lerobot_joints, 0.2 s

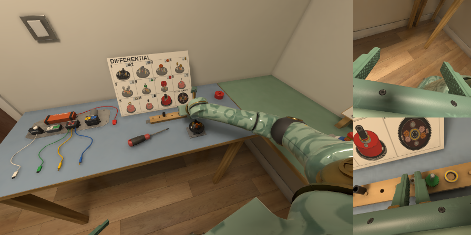R joints 49 49 -55 99 36 -72 -95, 623 -319 845, 74 -14 -65, -20 -98 -1, 11. L joints -16 44 -31 113 82 -19 126, 290 134 698, 45 -73 -52, -82 -57 9, 110. Torso joints 286. Base. Camera 160 -36 1323, 63 -32 -71, -45 -89 0
{"right_j1.pos": 49.2, "right_j2.pos": 48.5, "right_j3.pos": -54.8, "right_j4.pos": 99.5, "right_j5.pos": 36.1, "right_j6.pos": -72.4, "right_j7.pos": -95.2, "right_grip.pos": 10, "left_j1.pos": -16.2, "left_j2.pos": 44.3, "left_j3.pos": -31.3, "left_j4.pos": 113.1, "left_j5.pos": 81.5, "left_j6.pos": -19.1, "left_j7.pos": 126.3, "left_grip.pos": 100, "t1.pos": 285.7, "forward.pos": 0.0, "left.pos": 0.0, "turn_left.pos": 0.0}

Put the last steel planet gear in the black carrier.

{"right_j1.pos": 49.1, "right_j2.pos": 48.5, "right_j3.pos": -54.9, "right_j4.pos": 99.6, "right_j5.pos": 36.0, "right_j6.pos": -72.4, "right_j7.pos": -95.1, "right_grip.pos": 9, "left_j1.pos": -16.2, "left_j2.pos": 44.3, "left_j3.pos": -31.3, "left_j4.pos": 113.1, "left_j5.pos": 81.5, "left_j6.pos": -19.1, "left_j7.pos": 126.3, "left_grip.pos": 100, "t1.pos": 285.7, "forward.pos": -0.1, "left.pos": 0.0, "turn_left.pos": 0.0}
